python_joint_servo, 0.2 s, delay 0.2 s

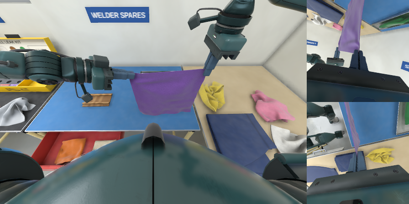R joints 114 47 -92 110 111 -98 -26, 404 -183 1127, 0 1 -100, 100 0 0, 2. L joints 141 58 -145 136 66 -1 -145, 403 80 1113, 42 -81 -40, 89 46 0, 2. Torso joints 415. Base. Head 0 52. Camera 105 0 1336, 62 0 -78, 0 -100 0
right.servo_j([1.988, 0.821, -1.606, 1.913, 1.934, -1.715, -0.456])
right.gripper.move(0.002)
left.servo_j([2.452, 1.019, -2.538, 2.372, 1.147, -0.012, -2.530])
left.gripper.move(0.002)
torso.move(0.415)
base.move(0.000, 0.000, 0.000)
head.move(-0.001, 0.902)

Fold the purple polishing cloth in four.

right.servo_j([1.988, 0.821, -1.606, 1.912, 1.934, -1.716, -0.457])
right.gripper.move(0.000)
left.servo_j([2.453, 1.018, -2.539, 2.372, 1.147, -0.011, -2.530])
left.gripper.move(0.003)
